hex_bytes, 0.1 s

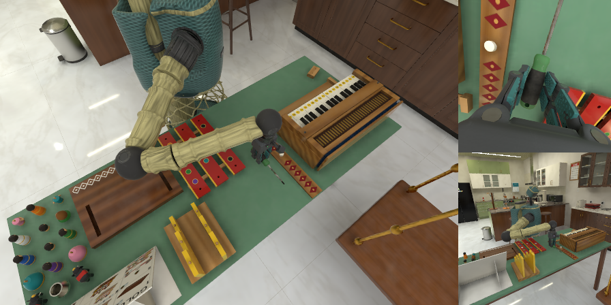R 123 819 446, 0 100 1, -82 0 -58, 32. Base. Camera 890, -1 87 49, 100 1 0

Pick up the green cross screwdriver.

80879E6E6800800800CDA800800800
